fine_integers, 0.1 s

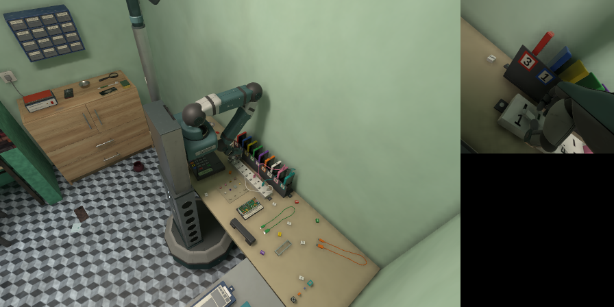R 318 10 44, -1 0 -100, 100 -2 -1, 12, tips 17 28 107, 17 66 108, 6 43 74. Base. Camera -286 -880 1249, 37 58 -73, 85 -52 1
31847,1026,4412,-22342,-21963,177,1164,1738,2816,10653,1741,6624,10808,636,4336,7430,0,0,0

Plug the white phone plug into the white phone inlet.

31810,1372,3254,-22303,-22140,73,1133,1734,2776,10654,1739,6630,10802,634,4334,7495,6,0,3
